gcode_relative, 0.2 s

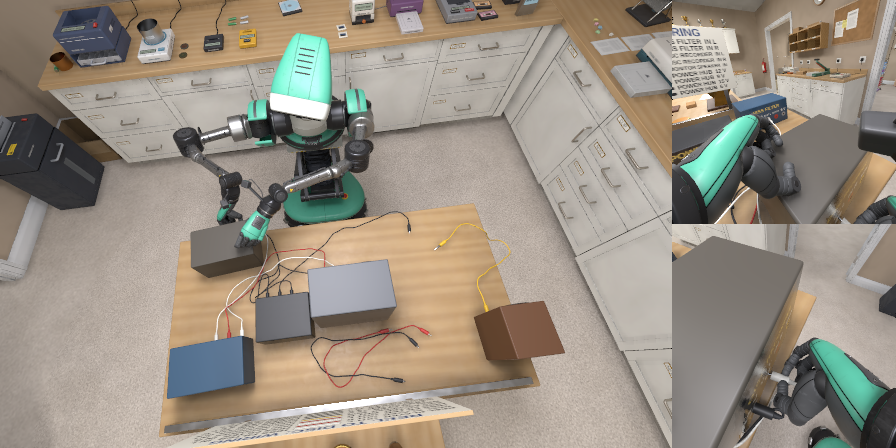R 548 -328 32, 39 31 -87, 11 -95 -29, 1, tips 18 35 107, 19 56 109, 7 46 62, -11 44 56, -22 42 50. L 646 -277 147, 9 -64 -76, -91 25 -32, 16, tips 20 -25 105, 17 -69 108, 6 -43 74, -10 -40 66, -22 -39 60. Base. Camera 1082 74 1110, -43 -1 -90, 10 99 -5

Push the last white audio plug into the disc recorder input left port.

T1 G91 G1 X0.0 Y0.0 Z0.0 A0.0 B0.0 C0.0 S0.0
T1 M100 (thumb) -1.2 -7.8 5.2
T1 M100 (index) -1.4 5.9 6.0
T1 M100 (little) -0.4 1.1 0.0
T2 G91 G1 X-0.3 Y0.5 Z-0.6 A0.0 B0.0 C0.0 S24.2
